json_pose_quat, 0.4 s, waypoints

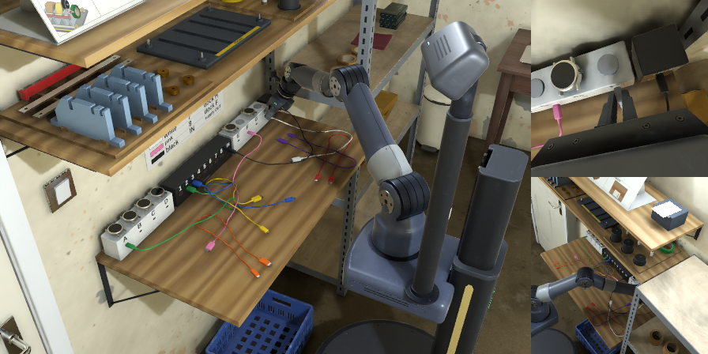R 676 -366 971, 48 -1 -88, -2 -100 0, 12. Base. Camera -215 1256 2085, 39 -69 -60, -88 -48 -1
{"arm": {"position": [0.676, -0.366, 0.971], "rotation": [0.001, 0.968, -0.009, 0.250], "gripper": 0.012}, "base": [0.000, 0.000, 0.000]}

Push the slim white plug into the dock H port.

{"arm": {"position": [0.681, -0.366, 0.971], "rotation": [-0.001, 0.969, -0.008, 0.247], "gripper": 0.000}, "base": [0.000, 0.000, -0.001]}
